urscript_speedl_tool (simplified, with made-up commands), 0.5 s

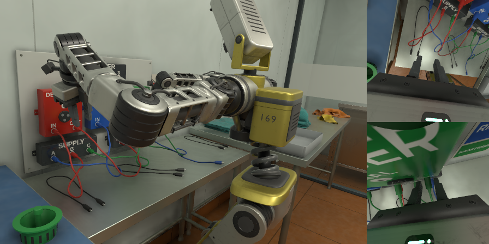R -155 271 1188, -37 88 30, 63 0 77, 30. L -272 182 694, -4 92 39, 54 -31 78, 31. Base. Camera 460, 2 24 97, 100 -8 0

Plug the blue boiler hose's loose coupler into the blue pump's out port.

right: speedl(in_tool([-0.046, -0.005, -0.125, 0.29, 0.00, -0.53]), a=5)
right: rq_move(185)
left: speedl(in_tool([0.000, 0.000, 0.000, 0.00, 0.00, 0.00]), a=5)
left: rq_move(184)
set_base([0.000, 0.000, 0.000])
